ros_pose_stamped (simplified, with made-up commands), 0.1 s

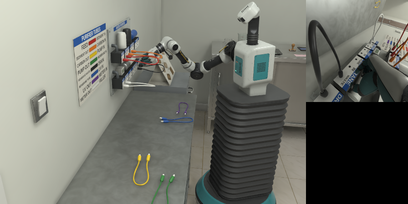R 596 -399 1081, 78 -47 -42, 39 88 -26, 17, tips 16 24 124, 15 69 125, 7 43 74, -10 41 66, -21 39 60. Base. Camera 1003 1583 1668, -22 -89 -40, -97 24 0
pose: {position: {x: 0.5963, y: -0.3989, z: 1.0808}, orientation: {x: 0.107, y: 0.837, z: -0.216, w: 0.491}}
gripper: {position: 0.0167}
thumb: {thumb_x: 0.0155, thumb_y: 0.0244, thumb_z: 0.1242}
index: {index_x: 0.0154, index_y: 0.0689, index_z: 0.1252}
middle: {middle_x: 0.0066, middle_y: 0.0433, middle_z: 0.0738}
ring: {ring_x: -0.0097, ring_y: 0.0407, ring_z: 0.0655}
little: {little_x: -0.0211, little_y: 0.0390, little_z: 0.0596}
base: {forward: 0.0000, left: 0.0000, turn_left: 0.000}

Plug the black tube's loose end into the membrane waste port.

pose: {position: {x: 0.5974, y: -0.4045, z: 1.0667}, orientation: {x: 0.106, y: 0.832, z: -0.220, w: 0.499}}
gripper: {position: 0.0169}
thumb: {thumb_x: 0.0156, thumb_y: 0.0238, thumb_z: 0.1243}
index: {index_x: 0.0152, index_y: 0.0695, index_z: 0.1251}
middle: {middle_x: 0.0066, middle_y: 0.0434, middle_z: 0.0740}
ring: {ring_x: -0.0098, ring_y: 0.0408, ring_z: 0.0647}
little: {little_x: -0.0209, little_y: 0.0389, little_z: 0.0597}
base: {forward: 0.0001, left: 0.0000, turn_left: 0.000}
